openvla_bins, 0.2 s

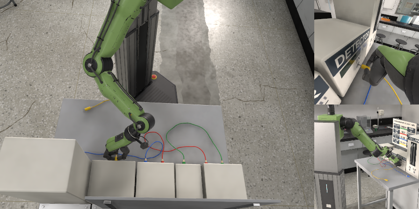R -172 230 960, -11 79 61, -99 -2 -16, 1, tips 18 35 106, 19 56 108, 6 45 62, -10 43 56. Base. Camera 1008, 9 -46 -88

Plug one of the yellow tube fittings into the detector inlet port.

128 127 129 129 128 128 0 128 128 128 128 128 128 128 128 128 128 128 128 128 128 128
